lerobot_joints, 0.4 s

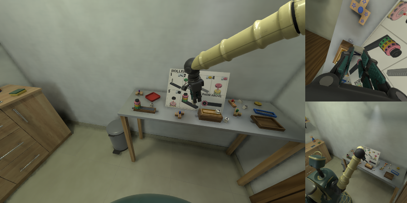R joints 149 21 25 108 -58 -64 -49, 719 -248 938, 9 -34 -94, 99 11 6, 24. Torso joints 452. Camera 138 5 1317, 81 5 -58, 6 -100 0
{"j1.pos": 149.1, "j2.pos": 20.9, "j3.pos": 24.7, "j4.pos": 107.8, "j5.pos": -58.0, "j6.pos": -64.4, "j7.pos": -49.1, "grip.pos": 21, "t1.pos": 452.1}

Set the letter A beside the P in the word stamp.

{"j1.pos": 151.6, "j2.pos": 24.9, "j3.pos": 17.4, "j4.pos": 108.1, "j5.pos": -57.8, "j6.pos": -68.5, "j7.pos": -47.1, "grip.pos": 14, "t1.pos": 451.8}
